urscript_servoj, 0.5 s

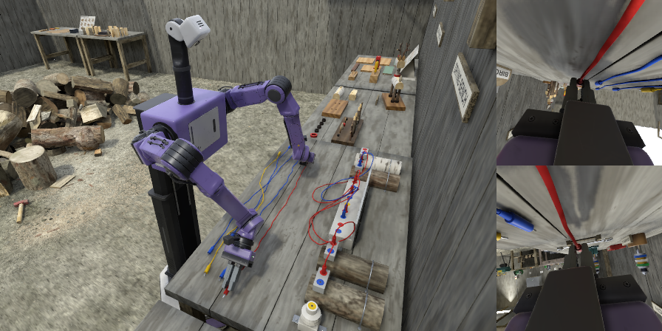R joints 114 26 21 104 -74 -92 9, 461 -394 52, 3 -77 -63, 100 3 2, 11. L joints 115 -4 -13 105 -64 -45 -5, 428 473 35, -3 78 -62, -100 -5 -1, 12. Torso joints 787. Base. Camera 821 -894 883, -41 74 -53, 88 47 -2
servoj([1.9923, 0.4566, 0.3687, 1.8230, -1.2964, -1.6081, 0.1652]) # right
rq_move(225) # right
servoj([2.0142, -0.0762, -0.2305, 1.8378, -1.1185, -0.7918, -0.0811]) # left
rq_move(224) # left
set_torso([0.787])
set_base([0.000, 0.000, 0.0000])

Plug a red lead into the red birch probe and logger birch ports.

servoj([2.3198, 0.6031, 0.4487, 1.9225, -1.0672, -1.6304, 0.1523]) # right
rq_move(255) # right
servoj([2.2922, 0.0630, -0.2451, 1.9176, -1.0064, -0.7344, -0.1089]) # left
rq_move(254) # left
set_torso([0.786])
set_base([0.000, 0.000, 0.0001])
